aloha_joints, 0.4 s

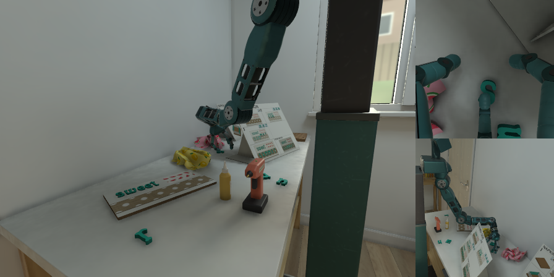R joints 21 22 72 -57 -77 -122, 435 -297 36, -23 -34 -91, -20 93 -30, 74, tips 0 -46 152, 40 23 152, -39 22 152. Torso joints 711. Base. Camera -142 619 287, 60 -78 -19, -80 -61 -3
[0.368, 0.382, 1.259, -1.003, -1.340, -2.129, 0.50, 0.000, -0.046, 0.152, 0.040, 0.023, 0.152, -0.039, 0.022, 0.152, 0.711, 0.000, 0.000, 0.000]

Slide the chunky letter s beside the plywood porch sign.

[0.355, 0.320, 1.376, -0.886, -1.299, -2.329, 0.54, 0.000, -0.045, 0.151, 0.040, 0.023, 0.152, -0.047, 0.026, 0.153, 0.711, 0.000, 0.000, 0.000]
